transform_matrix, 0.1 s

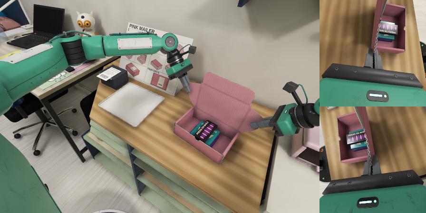R 701 -202 137, 2 63 -77, 100 -6 -2, 2. L 713 83 139, -5 -65 -76, -100 7 1, 2. Base. Camera 201 -178 575, 55 46 -70, 65 -76 1
right matrix: 0.059 0.998 0.023 0.701 0.771 -0.060 0.634 -0.202 0.634 -0.020 -0.773 0.137; gripper: 0.002
left matrix: -0.047 -0.998 -0.048 0.713 -0.760 0.067 -0.646 0.083 0.648 0.006 -0.762 0.139; gripper: 0.002
base: 0.000 0.000 0.000

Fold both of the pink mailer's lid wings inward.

right matrix: 0.120 0.991 0.065 0.698 0.766 -0.134 0.629 -0.200 0.632 -0.026 -0.775 0.137; gripper: 0.000
left matrix: 0.010 -1.000 0.006 0.709 -0.765 -0.011 -0.644 0.082 0.644 0.002 -0.765 0.139; gripper: 0.000
